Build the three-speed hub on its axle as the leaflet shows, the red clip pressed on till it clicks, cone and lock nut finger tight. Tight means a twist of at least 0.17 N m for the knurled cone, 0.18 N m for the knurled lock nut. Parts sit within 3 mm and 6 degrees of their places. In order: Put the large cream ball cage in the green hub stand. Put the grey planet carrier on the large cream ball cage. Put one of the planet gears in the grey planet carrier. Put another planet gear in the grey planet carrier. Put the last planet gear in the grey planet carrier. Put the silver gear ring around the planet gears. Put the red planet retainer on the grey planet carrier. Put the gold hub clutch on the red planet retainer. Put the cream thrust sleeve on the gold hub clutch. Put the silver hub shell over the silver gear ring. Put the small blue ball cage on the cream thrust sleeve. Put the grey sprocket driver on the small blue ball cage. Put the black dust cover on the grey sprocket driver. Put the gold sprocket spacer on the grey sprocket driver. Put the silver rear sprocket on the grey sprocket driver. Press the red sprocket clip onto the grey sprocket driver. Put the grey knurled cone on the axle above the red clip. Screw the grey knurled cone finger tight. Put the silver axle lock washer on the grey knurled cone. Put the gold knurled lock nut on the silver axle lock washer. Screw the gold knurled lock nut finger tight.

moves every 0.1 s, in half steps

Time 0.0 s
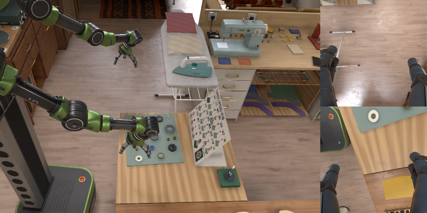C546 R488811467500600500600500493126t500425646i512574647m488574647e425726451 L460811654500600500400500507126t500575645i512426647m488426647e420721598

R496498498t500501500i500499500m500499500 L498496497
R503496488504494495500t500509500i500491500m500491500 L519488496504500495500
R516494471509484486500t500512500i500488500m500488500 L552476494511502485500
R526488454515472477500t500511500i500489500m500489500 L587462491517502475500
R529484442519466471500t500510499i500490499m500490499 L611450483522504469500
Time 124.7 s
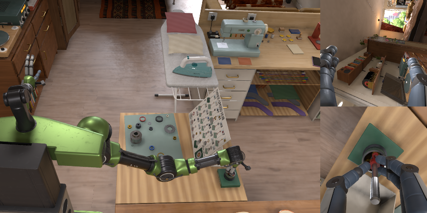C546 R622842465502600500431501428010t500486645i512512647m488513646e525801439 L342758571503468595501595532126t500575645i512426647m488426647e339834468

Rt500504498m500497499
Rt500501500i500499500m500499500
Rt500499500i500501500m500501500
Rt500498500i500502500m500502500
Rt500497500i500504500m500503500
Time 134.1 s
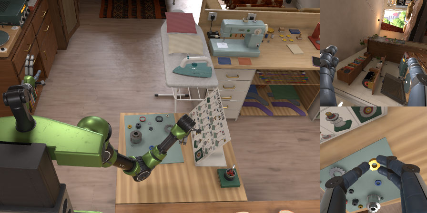C546 R556825501500600500474500403013t500484645i512513647m488514646e493826453 L342758571503468595501595532126t500575645i512426647m488426647e339834468

R573428382498512501500
R582430388500512500500
R591432394500514500500
R597436399500514500500
R606438408500514500500
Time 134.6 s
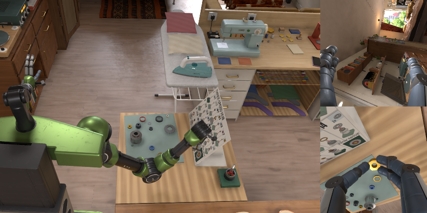C546 R572812481500600501466500406013t500484645i512513647m488514646e507819446 L342758571503468595501595532126t500575645i512426647m488426647e339834468

R613442415499512498500
R622446426499512498500
R629452436499512498500
R636458445499512498500
R640468455499512498500
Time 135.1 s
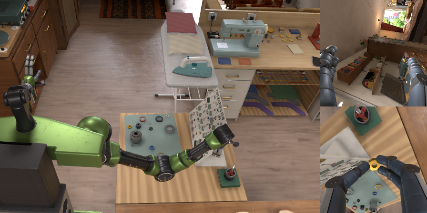C546 R597803468499600500459500409013t500484645i512513647m488514646e523804441 L342758571503468595501595532126t500575645i512426647m488426647e339834468

R642484468500512497500
R639506477500512497500
R615538488500512497500
R582566494500512497500
R549576499500510497500
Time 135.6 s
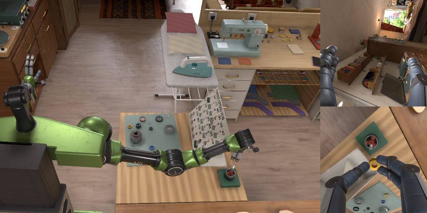C546 R620808465499600500452500412013t500484645i512513647m488514646e533787439 L342758571503468595501595532126t500575645i512426647m488426647e339834468

R523572501
R508550501500504497500
R500528500
hold
hold
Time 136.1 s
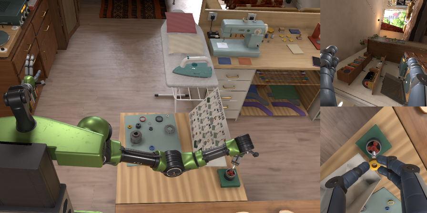C546 R622816465500600500450500414013t500484645i512513647m488514646e532789438 L342758571503468595501595532126t500575645i512426647m488426647e339834468

hold
hold
R499504498500500497500
R499512498
R499520498
R499526498500500497500
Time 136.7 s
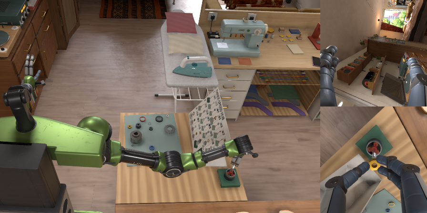C546 R622818465501600500450501414013t500484645i512513647m488514646e532791438 L342758571503468595501595532126t500575645i512426647m488426647e339834468

R497526500
R497522500
R496516498
R498512497
R498510497
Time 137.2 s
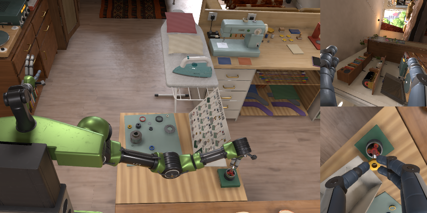C546 R622822465502600500450501413013t500484645i512513647m488514646e530793438 L342758571503468595501595532126t500575645i512426647m488426647e339834468

R499510498
R499516498
R499522498
R499532498
R498542497
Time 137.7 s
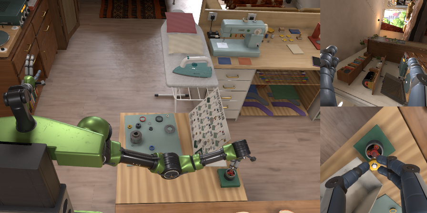C546 R622827465502600500450501413013t500484645i512513647m488514646e530794438 L342758571503468595501595532126t500575645i512426647m488426647e339834468

R496552498
R496558498
R497556500
R499548498
R499536498
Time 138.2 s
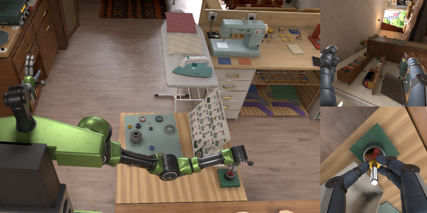C546 R622837465502600500450501414013t500484645i512513647m488514646e528797438 L342758571503468595501595532126t500575645i512426647m488426647e339834468

R498528497
hold
hold
hold
hold
hold
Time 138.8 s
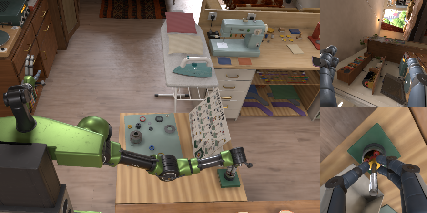C546 R622840465502600500450501414013t500484645i512513647m488514646e527798438 L342758571503468595501595532126t500575645i512426647m488426647e339834468

Rt500502500i500498500m500499500
Rt500501500i500499500m500499500
Rt500498500i500501500m500502500
Rt500497500i500503500m500503500
Rt500496500i500504500m500504500
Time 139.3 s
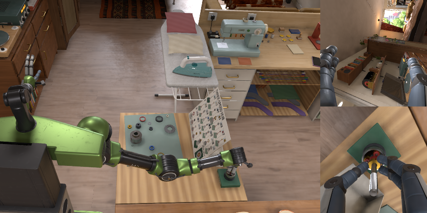C546 R622840465502600500450501414017t500482645i512515647m488516646e527798438 L342758571503468595501595532126t500575645i512426647m488426647e339834468

Ri500504500m500504500
Ri500504500
Rt500499500m500502500
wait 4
R497484500
R497466500
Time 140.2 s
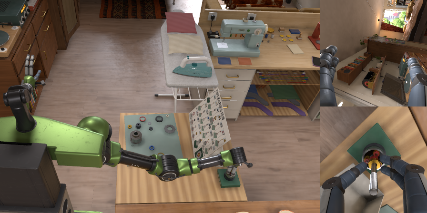C546 R622840465502600500450501414024t500479646i512520647m488520646e527798438 L342758571503468595501595532126t500575645i512426647m488426647e339834468

R497444500
R499428498
R499416498
R499406498t500502500i500498500m500498500
R496398498500498500500t500505498i500496498m500497499
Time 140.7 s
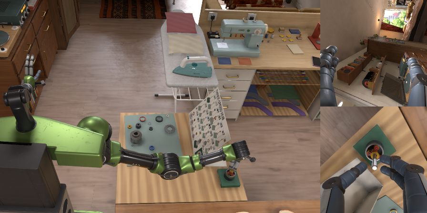C546 R622826465502600500450501413022t500480645i512519647m488519646e529795438 L342758571503468595501595532126t500575645i512426647m488426647e339834468

R494390499500494500500t500502500i500498500m500498500
R490378500500490500500t500505498i500495498m500496499
R481368501500486500500t500498501i500501501m500501501
R460368510500486500500t500499501m500500501
R437376519500486503500i500502501
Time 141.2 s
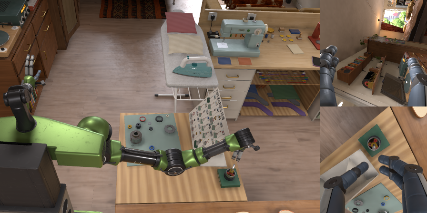C546 R619803466503600500456502410019t500482645i512517647m488518647e533787439 L342758571503468595501595532126t500575645i512426647m488426647e339834468

R410402533500490503500
R390428546500492503500
R376458558
R371480567
R369498576
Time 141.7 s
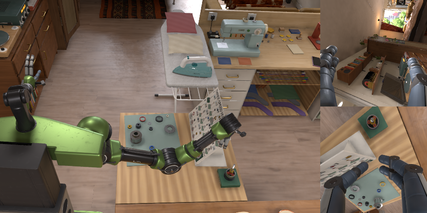C546 R598791476502600500460501408019t500481646i512518647m488517647e529793444 L342758571503468595501595532126t500575645i512426647m488426647e339834468

R373510580
R376520588
R381528592500498503500
R386532595500492503500
R392536599500484503500
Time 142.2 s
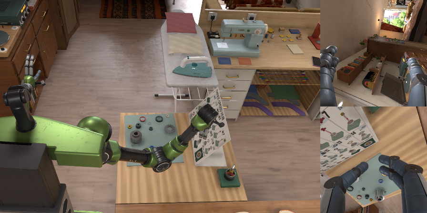C546 R576796493502600500462501408019t500481646i512518647m488517647e518805454 L342758571503468595501595532126t500575645i512426647m488426647e339834468

R398540602500476500500
R403542605500472500500
R409546609500468500500
R413548611501468502500
R418550615501468502500
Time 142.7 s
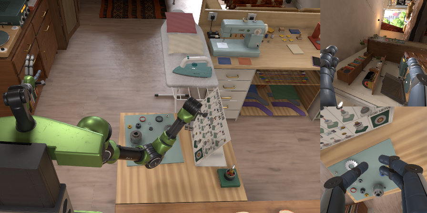C546 R558804513502600500479500402019t500481646i512518647m488517647e507812463 L342758571503468595501595532126t500575645i512426647m488426647e339834468

R423554615501470502500
R429556619501472502500
R433558618500472500500
R438560622500474500500
R444562623500474500500
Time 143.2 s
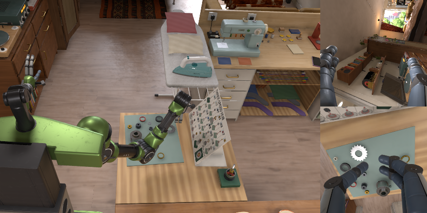C546 R546816536501600499498499400019t500481646i512518647m488517647e497814472 L342758571503468595501595532126t500575645i512426647m488426647e339834468

R451566623500476500500
R455568622503478500500
R461572623503478500500
R467576621503480500500
R473580619502480499500
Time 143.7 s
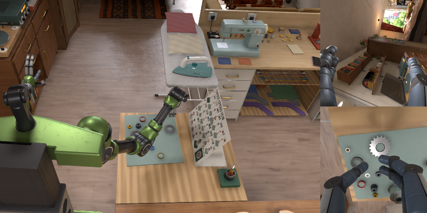C546 R538830560500600499513499401019t500481646i512518647m488517647e492811481 L342758571503468595501595532126t500575645i512426647m488426647e339834468

R478586615502480499500
R485594608502480499500
R491600596503482500500
R496598572503486500500
R499588546503488500500
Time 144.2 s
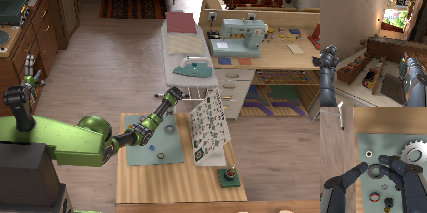C546 R536848579499600499524499403019t500481646i512518647m488517647e492802490 L342758571503468595501595532126t500575645i512426647m488426647e339834468

R499562523
R500534510
hold
hold
hold
hold
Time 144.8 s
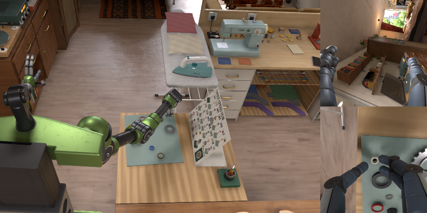C546 R536854581500600500527500404019t500481646i512518647m488517647e492799492 L342758571503468595501595532126t500575645i512426647m488426647e339834468

R499502498
R499506498
R499510498
R499514498
R499516498
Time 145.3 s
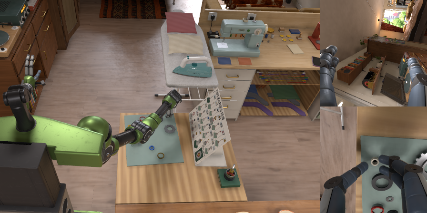C546 R536856581499600500527500404019t500481646i512518647m488517647e492799492 L342758571503468595501595532126t500575645i512426647m488426647e339834468

R499518498500500497500
R499514498
R498512497
hold
hold
Rt500505500i500495500m500495500
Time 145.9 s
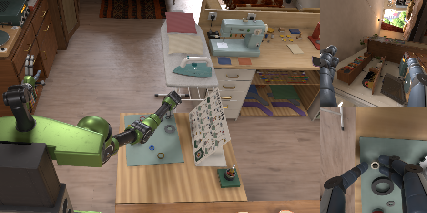C546 R536859581501600500527500404019t500481646i512518647m488517647e492799492 L342758570503468595501595532126t500575645i512426647m488426647e339834468

Rm500494500
Rt500506500i500494500
Rt500506500i500494500m500494500
Rt500506500i500494500m500494500
Rt500501499i500498499m500498499
